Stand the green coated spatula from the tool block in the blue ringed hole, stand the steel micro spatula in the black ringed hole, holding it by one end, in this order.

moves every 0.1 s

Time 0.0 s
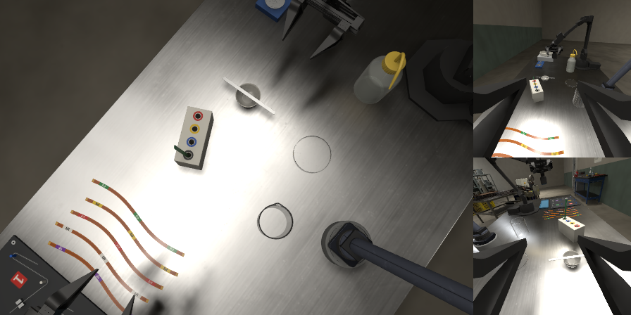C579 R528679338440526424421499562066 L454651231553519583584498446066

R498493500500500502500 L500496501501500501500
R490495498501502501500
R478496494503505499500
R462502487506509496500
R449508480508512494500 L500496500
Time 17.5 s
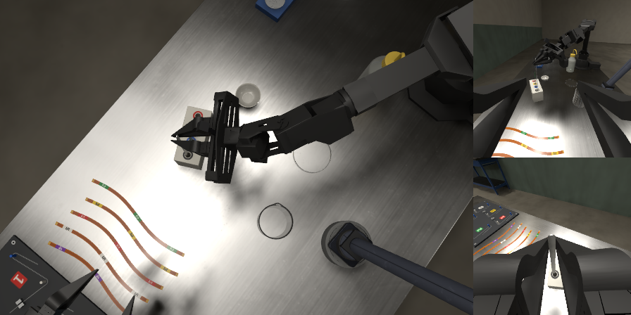C579 R470669290413549507504493600007 L454651231553520582584498446066

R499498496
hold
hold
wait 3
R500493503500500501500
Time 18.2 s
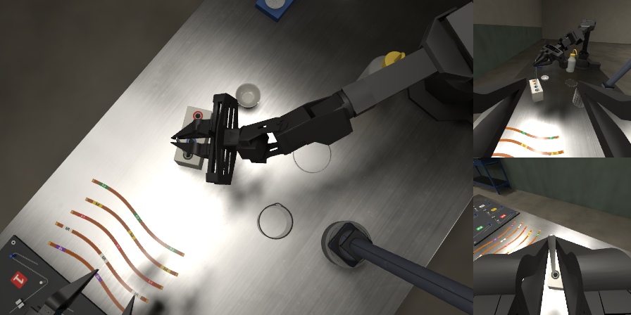C579 R470670289413549506503493600007 L454651231553520582584498446066

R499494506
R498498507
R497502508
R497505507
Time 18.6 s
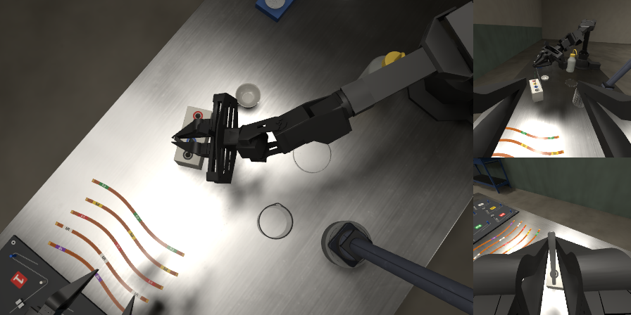C579 R470672290413549506502492600007 L454651231553520582584498446066

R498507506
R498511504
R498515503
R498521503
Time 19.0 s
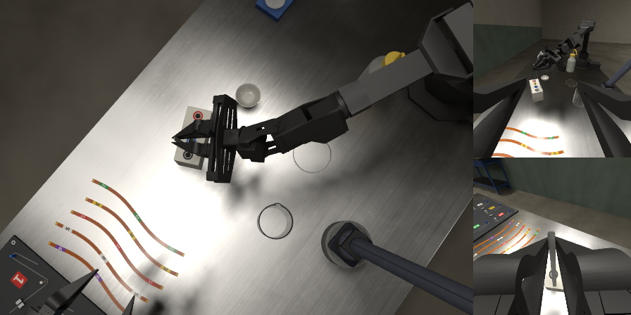C579 R469675290412547506503493600007 L454651231553520582584498446066

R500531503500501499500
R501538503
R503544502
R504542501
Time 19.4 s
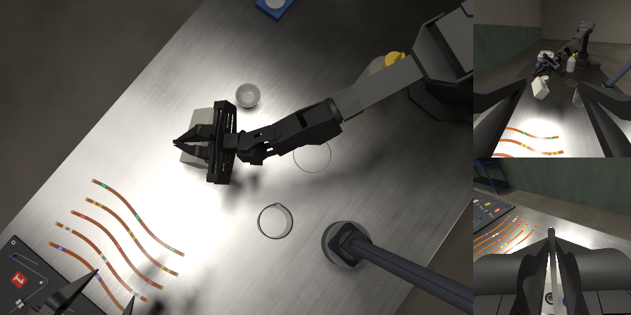C579 R470686291413549506504493600006 L454651231553520582584498446066

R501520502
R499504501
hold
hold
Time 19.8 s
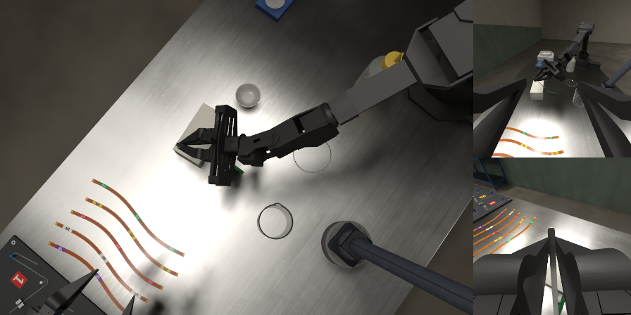C579 R470691291414550507503492600005 L454651231553520582584498446066

hold
R498470503499500503500
R498448505499501505500
R499428507
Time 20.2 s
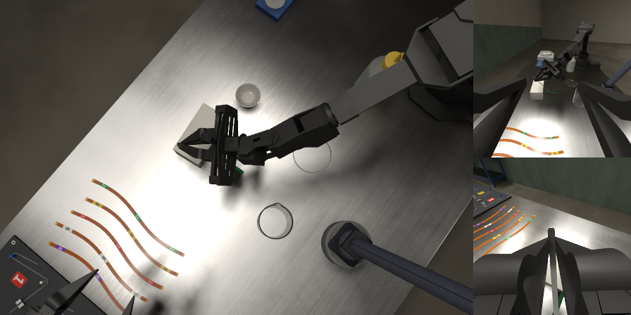C579 R470690291415552507503490599005 L454651231553520582584498446066

R502410510497503507500
R513417521496505506500
R526434533495507504500
R536454544496509503500
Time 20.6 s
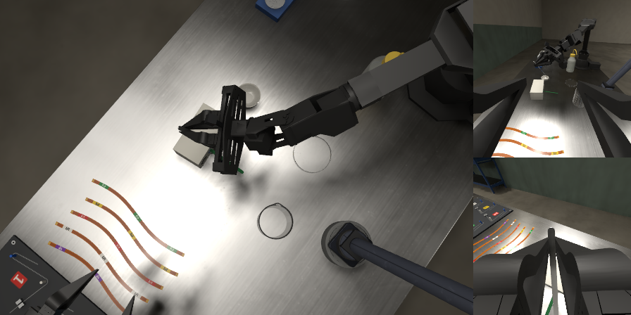C579 R475672296414550510507492599005 L454651231553520582584498446066

R542471551497510502500
R543480553498510502500
R544483553498510502500
R543484553499510502500
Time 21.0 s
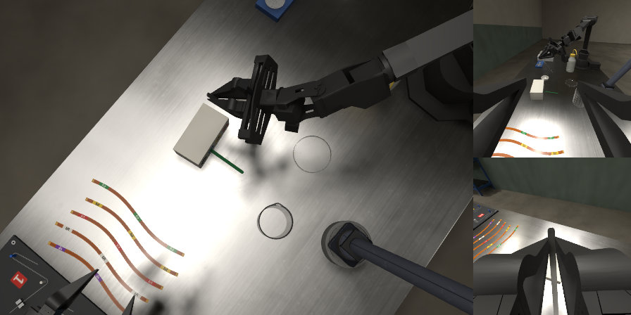C579 R488671311416552518517494598005 L454651231553520582584498446066

R542485551498510502500
R539486547499509502500
R535487542499508502500
R529487536499507503500
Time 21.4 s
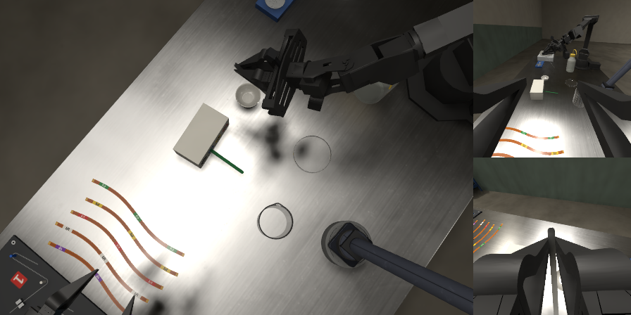C579 R500671325419553525526494596005 L454651231553520582584498446066

R523487529499505503500
R515487520499504503500
R509487512
hold
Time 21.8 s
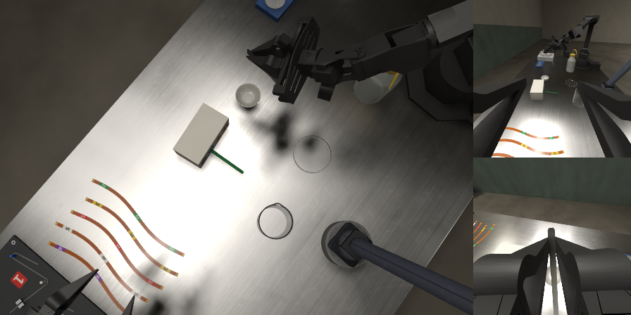C579 R504671330420553528530494595005 L454651231553520582584498446066

hold
hold
hold
L503507504494503503500
L507521507485507505500
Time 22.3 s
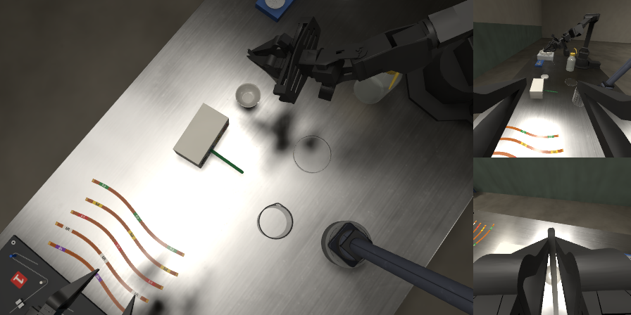C579 R504671330420553528530494595005 L454653231554523581584497446066

L512542510474513510500
L515558509465518515500
L513568506461520522500
L508571503461521529500
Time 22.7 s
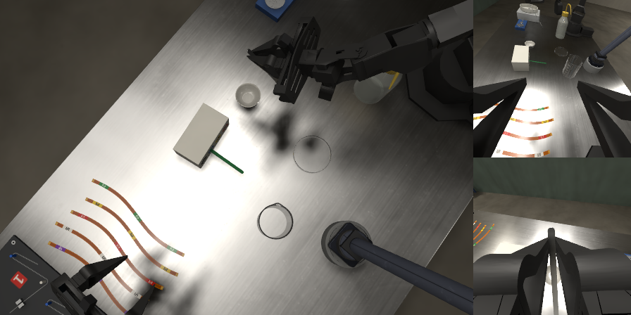C579 R504671330420553528530494595005 L459672233560558555574485435066

L500567503466522536500
L493561506472524540500
L487552514479525544500
L484543524486527546467
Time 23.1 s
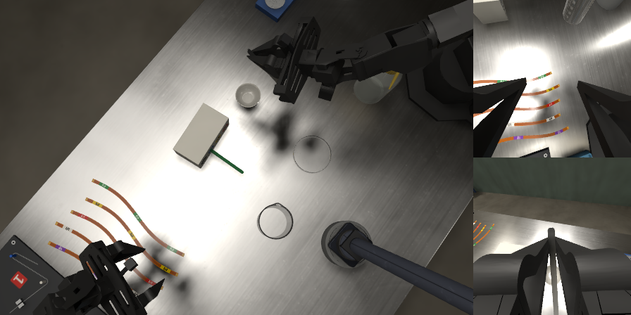C579 R504671330420553528530494595005 L458692234538591517561489422064

L486533538494530547500
L492524550501532547500
L502514562508535544500
L514505571513537541500
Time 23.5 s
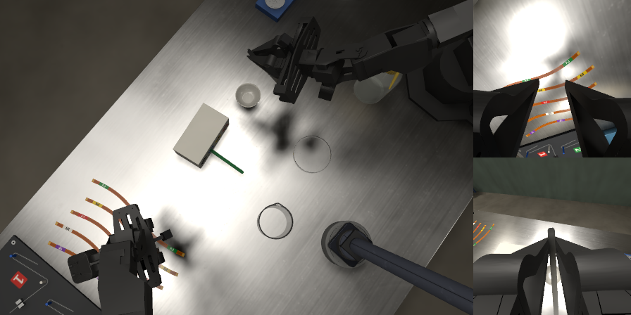C579 R504671330420553528530494595005 L456702247494599509531511406033

L530498574517538535500
L543493573519538530500
L556491568520537525500
L563491562520536520500
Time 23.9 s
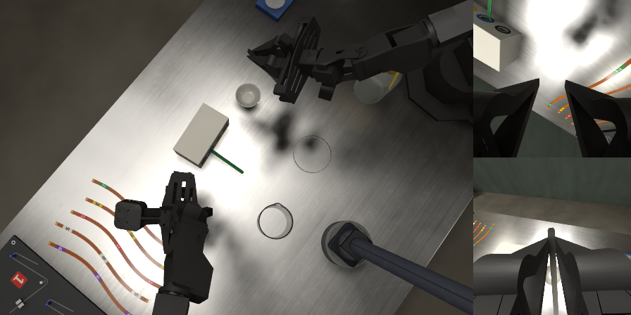C579 R504671330420553528530494595005 L469703267471590533486530406033

L567492555519533516500
L566494548517530512500
L557498542514525509500
L546503536511520506500
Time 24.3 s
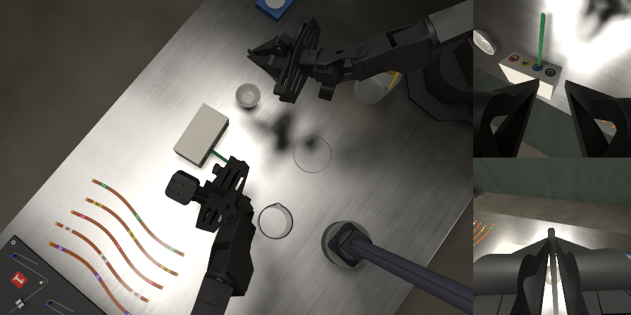C579 R504671330420553528530494595005 L488704281473579555454539421033

L527506531508513503500
L511507525
L502503519
L498499514
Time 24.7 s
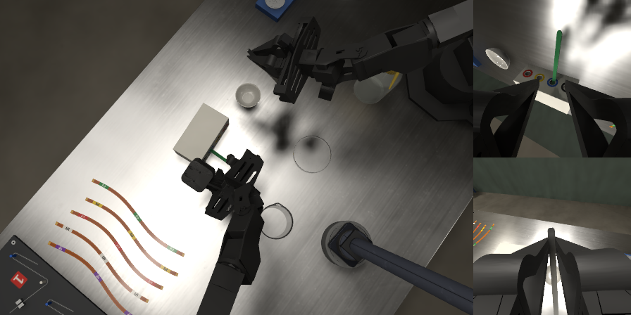C579 R504671330420553528530494595005 L492708286477577560446541426033

hold
hold
hold
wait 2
L498498511503500500500
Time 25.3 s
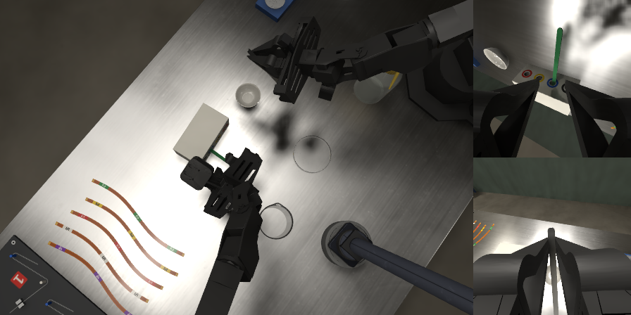C579 R504671330420553528530494595005 L492709287477577560446541426033

L497505515503500501488
L495513518
L493515520502501501500
L493513520
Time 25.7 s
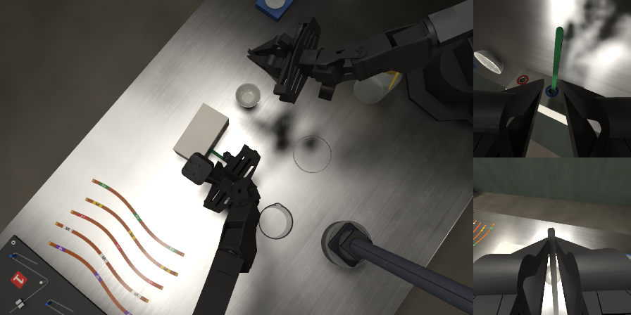C579 R505671330420553528530494595005 L491715291476576560445540427021

L494508519
L496502515
L498498511
L499494509
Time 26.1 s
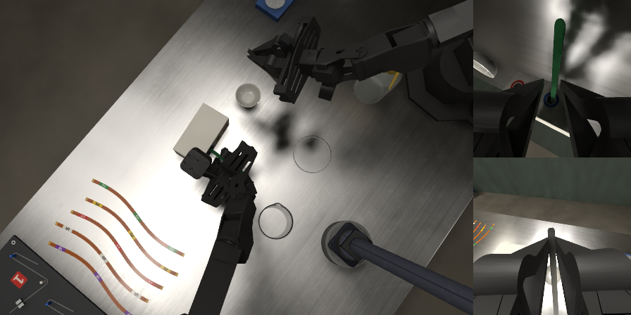C579 R505671330420553528530494595005 L489719293476577560444540427021

L499493508503499499500
hold
L499491507503499499479
hold
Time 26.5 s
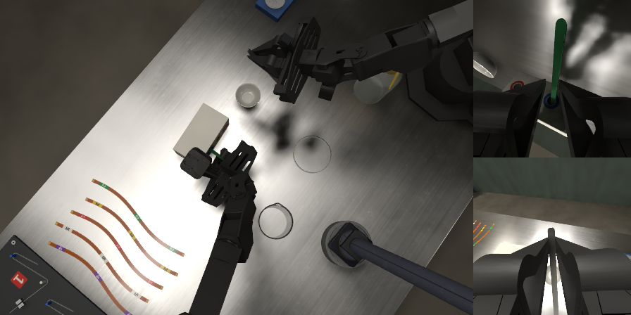C579 R505671330420553528530494595005 L489719293476576560445540427012

hold
hold
hold
hold
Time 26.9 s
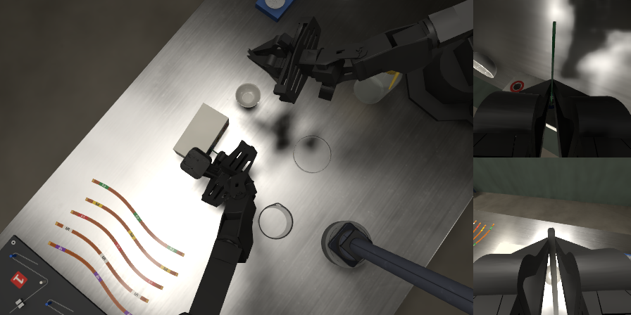C579 R505671330420553528530494595005 L489719293476576560445540427000

hold
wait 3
L499483508500499493500
L499475509498497487500
L498470509495496481500
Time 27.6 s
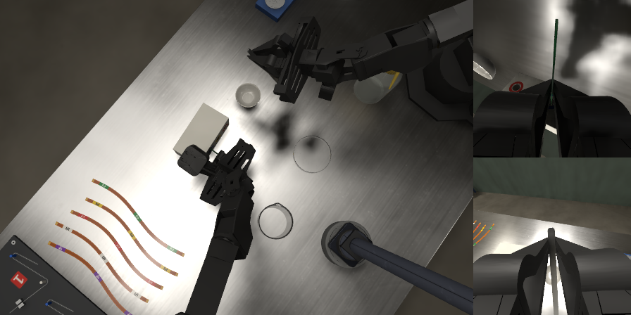C579 R505671330420553528530494595005 L489719293480580556447539425000

L497466510495494478500
L496463511495494476500
L494462512495494475500
L492462512495494474500
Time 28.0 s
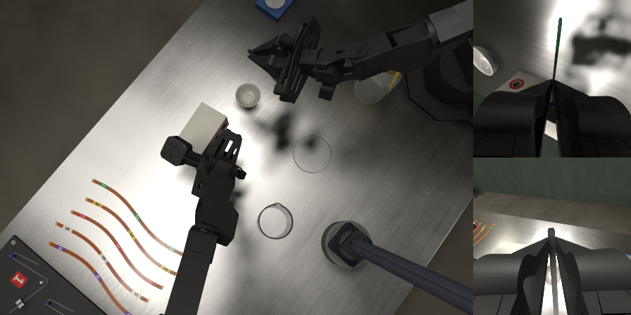C579 R505671330420553528530494595005 L488715294497589545458540418000

L490463512496494473500
L489461513499494473500
L488460513503493473500
L488463512504491474500
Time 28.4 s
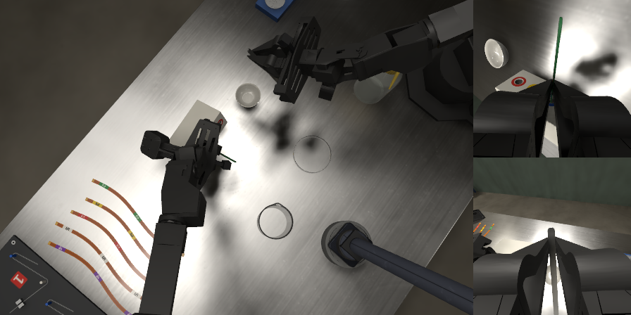C579 R505671330420553528530494595005 L485710295520590540474544414000

L488467510505490475500
L488473510504489475500
L488477510503488476500
L488480509503489478500
